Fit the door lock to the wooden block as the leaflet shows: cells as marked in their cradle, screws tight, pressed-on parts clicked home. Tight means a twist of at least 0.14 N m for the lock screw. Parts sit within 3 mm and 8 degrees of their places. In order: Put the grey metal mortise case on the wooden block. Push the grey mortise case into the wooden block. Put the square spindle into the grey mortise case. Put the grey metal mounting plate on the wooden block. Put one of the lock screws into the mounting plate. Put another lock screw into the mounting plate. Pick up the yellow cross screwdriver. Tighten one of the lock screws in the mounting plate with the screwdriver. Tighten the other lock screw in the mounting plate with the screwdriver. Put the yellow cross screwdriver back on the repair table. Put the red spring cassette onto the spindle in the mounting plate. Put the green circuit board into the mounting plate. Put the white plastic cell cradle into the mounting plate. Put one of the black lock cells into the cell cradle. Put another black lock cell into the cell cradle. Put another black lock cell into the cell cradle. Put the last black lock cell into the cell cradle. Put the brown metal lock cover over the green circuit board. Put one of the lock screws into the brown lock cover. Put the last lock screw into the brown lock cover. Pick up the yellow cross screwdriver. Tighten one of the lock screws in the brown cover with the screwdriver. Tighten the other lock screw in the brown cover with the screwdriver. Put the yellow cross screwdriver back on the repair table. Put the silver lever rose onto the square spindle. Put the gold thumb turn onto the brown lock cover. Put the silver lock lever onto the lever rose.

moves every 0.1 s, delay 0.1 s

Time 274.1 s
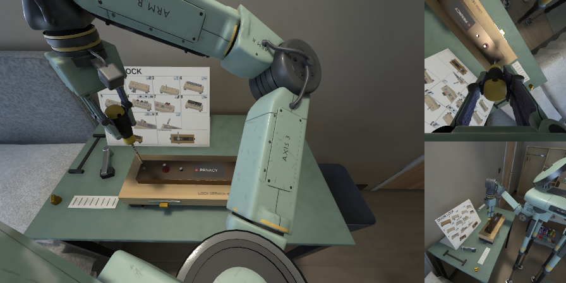C548 R452559319500600500436500423031e533536325 E522548

R497502499
R499504499500499501500
R500505499
R500505500
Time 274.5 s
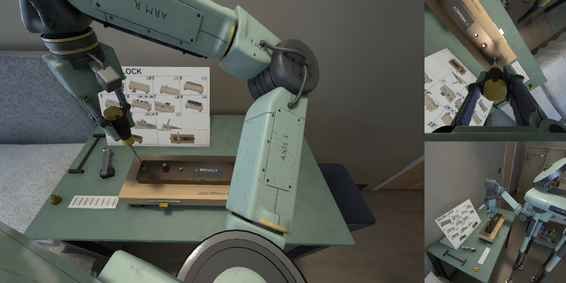C548 R451560319500600500437500422031e533538325 E522548

R500505500
R500505500
R500500500
hold
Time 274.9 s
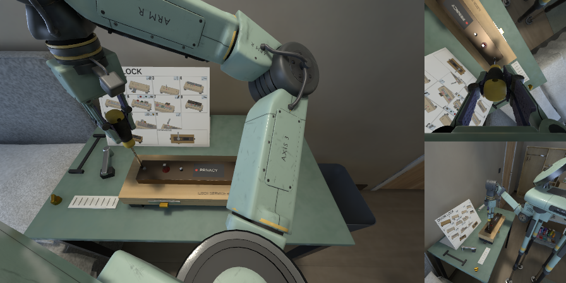C548 R451561319499600500437500422031e533538326 E522548

hold
hold
hold
hold
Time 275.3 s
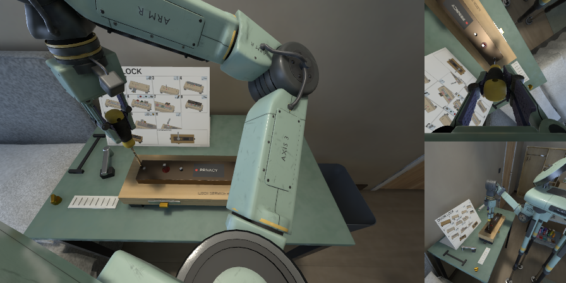C548 R451561319499600500437500422031e533538326 E522548

R500501501500524500500
R500503501500548500500
R500503501500558500500e511476482
R500503501499556500500e505488490
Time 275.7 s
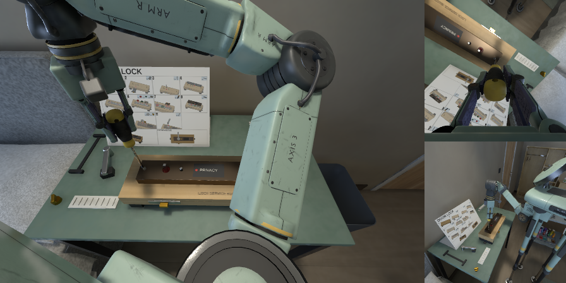C548 R451561319499600501405500469031e536530321 E522548

R500503502499556500500e501498498
R500503502500557500500e500500500
R500503501500557500500e501500500
R500503501500557500500e501500500
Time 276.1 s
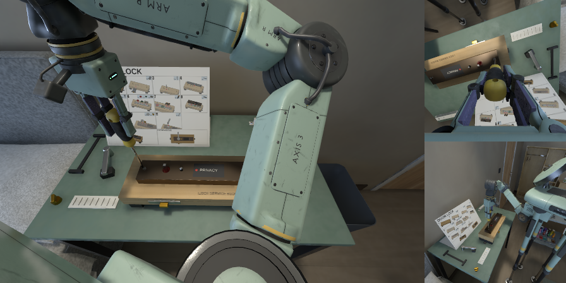C548 R451561319499600500413499550031e537529320 E522548

R501503501500558500500e500501500
R501503501500556500500e501501500
R501503501500557499500e500501500
R501503501500558499500e500501501
